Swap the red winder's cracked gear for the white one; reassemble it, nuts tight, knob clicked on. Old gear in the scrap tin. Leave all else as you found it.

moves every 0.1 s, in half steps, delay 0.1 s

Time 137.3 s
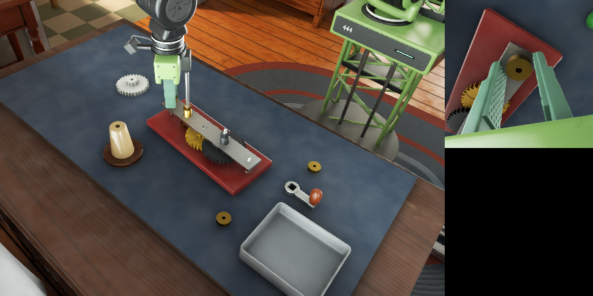C547 R477637412500600500499500600033e544495464

R500500500500580500500
R500500500500580500500
R500500500500580500500
R500500500500580500500
R500500500500580500500
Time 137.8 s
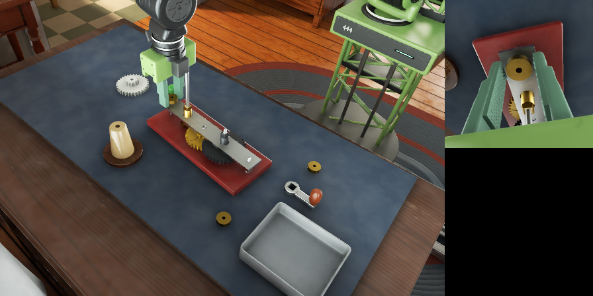C547 R477637412500600500573500568033e544495464

R500500500500580500500
R500500500500580500500
R500500500500580500500
R500500500500544500491
R500500500500480500500
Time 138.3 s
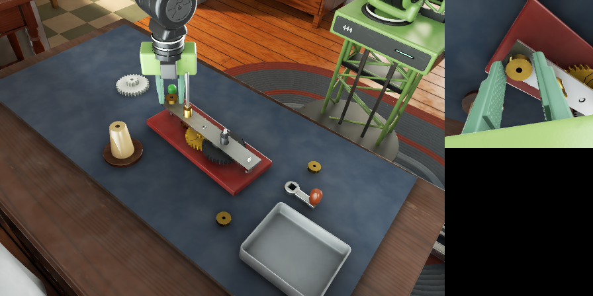C547 R477637412500600500600500500033e544495464

R500500500500436500500
R500500500500420500494
R500500500500418500500
R500500500500420498500
R500500500500420498500
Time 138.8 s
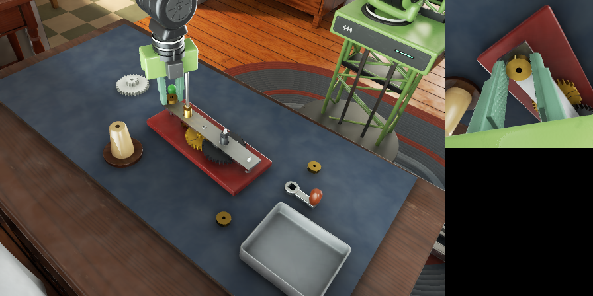C547 R477637412500600500588500547027e544495464

R500500500500420500500
R500500500500420500500
R500500500500420500500
R500500500500420500500
R500500500500420500500
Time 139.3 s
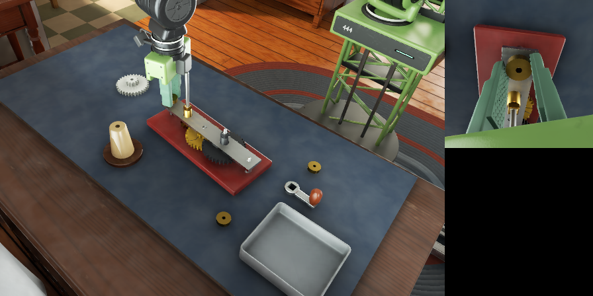C547 R477637412500600500532500595027e544495464

R500500500500430500510
R500500500500486500506
R500500500500548500500
R500500500500576500500
R500500500500580500500
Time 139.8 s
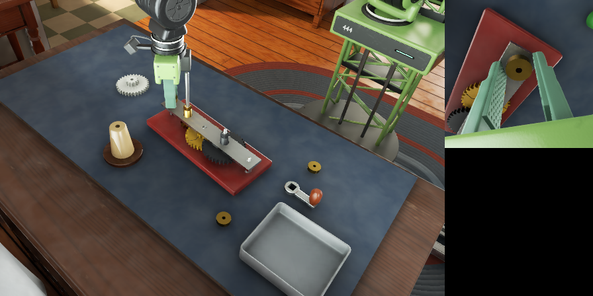C547 R477637412500600500506500600033e544495464

R500500500500580500500
R500500500500580500500
R500500500500580500500
R500500500500580500500
R500500500500580500500
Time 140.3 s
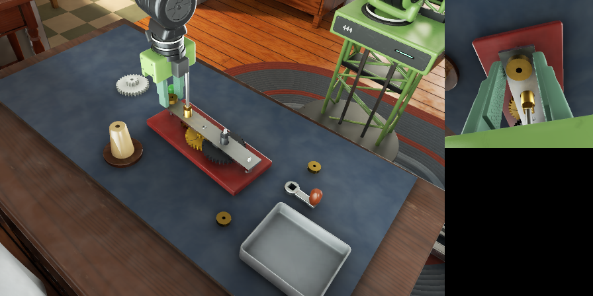C547 R477637412500600500573500568033e544495464

R500500500500580500500
R500500500500580500500
R500500500500580500500
R500500500500544500491
R500500500500480500500
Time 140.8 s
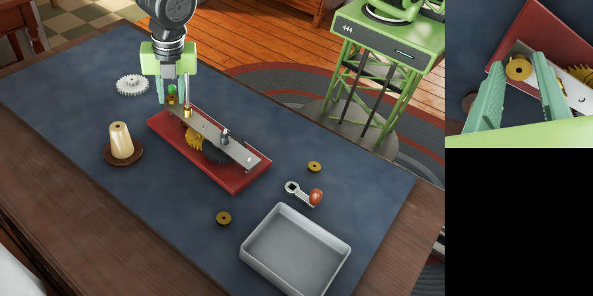C547 R477637412500600500600500500033e544495464

R500500500500434500500
R500500500500420500494
R500500500500420500500
R500500500500420500500
R500500500500420500500
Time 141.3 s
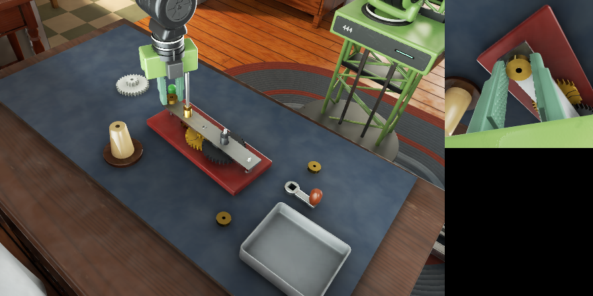C547 R477637412500600500588500547027e544495464

R500500500500420500500
R500500500500420500500
R500500500500420500500
R500500500500420500500
R500500500500420500500
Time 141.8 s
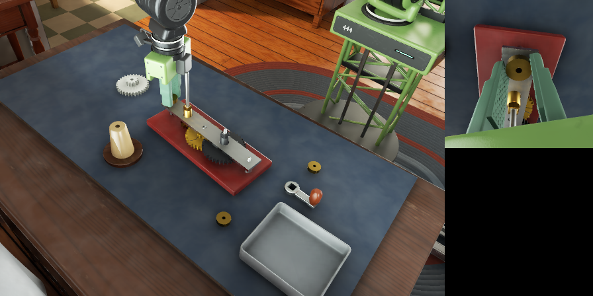C547 R477637412500600500532500595027e544495464

R500500500500430500510
R500500500500486500506
R500500500500548500500
R500500500500576500500
R500500500500580500500
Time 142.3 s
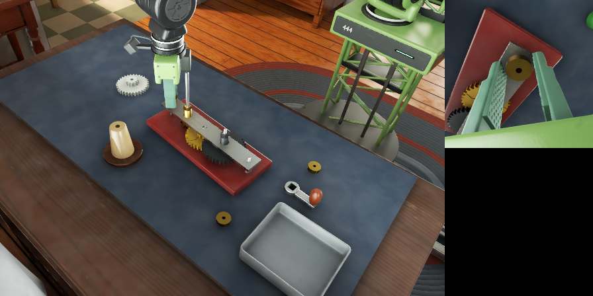C547 R477637412500600500499500600033e544495464

R500500500500580500500
R500500500500580500500
R500500500500580500500
R500500500500580500500
R500500500500580500500
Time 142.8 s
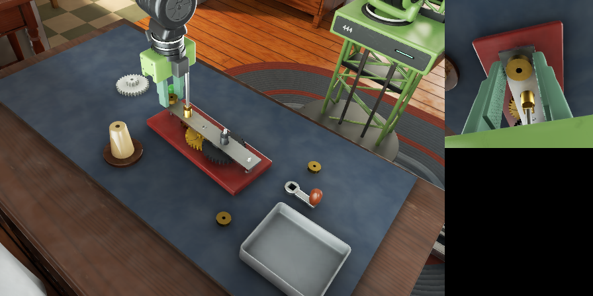C547 R477637412500600500573500568033e544495464

R500500500500580500500
R500500500500580500500
R500500500500580500500
R500500500500544498491
R500500500500480498500
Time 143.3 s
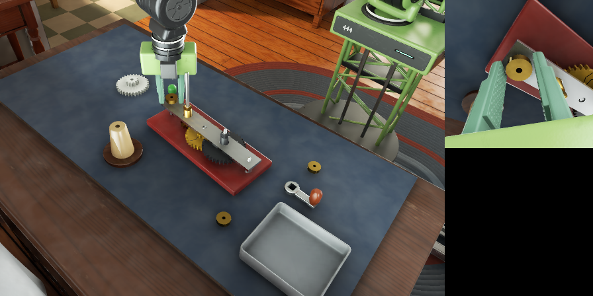C547 R477637412500600500600500500033e544495464

R500500500500434500500
R500500500500420502495
R500500500500420500500
R500500500500420500500
R500500500500420500500
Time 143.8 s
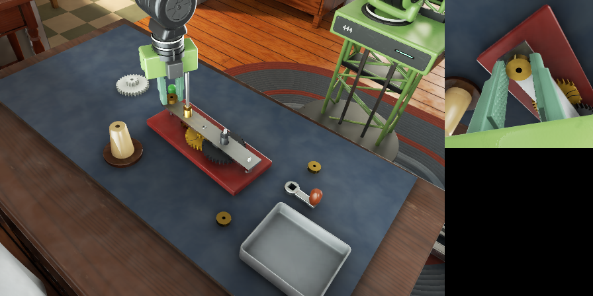C547 R477637412500600500588500547027e544495464

R500500500500420500500
R500500500500420500500
R500500500500420500500
R500500500500420500500
R500500500500420500500
